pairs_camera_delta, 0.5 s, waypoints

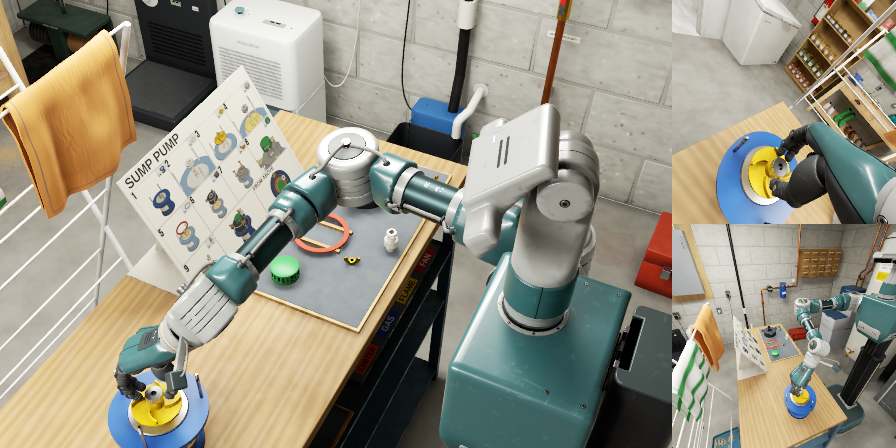R -282 259 1234, 2 70 71, -99 -6 9, 32, tips 15 24 124, 24 71 125, 6 71 125, -10 41 62, -22 40 56. Base. Camera 1194, -1 -72 -70

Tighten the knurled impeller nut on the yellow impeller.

position x=-1 y=-1 z=+1 rotation rx=-1.3 ry=-33.4 rz=-32.8 grip=+1 thumb thumb_x=+0 thumb_y=-1 thumb_z=+0 index index_x=+0 index_y=-1 index_z=+0 middle middle_x=+0 middle_y=+0 middle_z=-1 ring ring_x=+0 ring_y=-1 ring_z=+4 little little_x=+0 little_y=+0 little_z=+3 | base forward=+0 left=+0 turn_left=+0.0
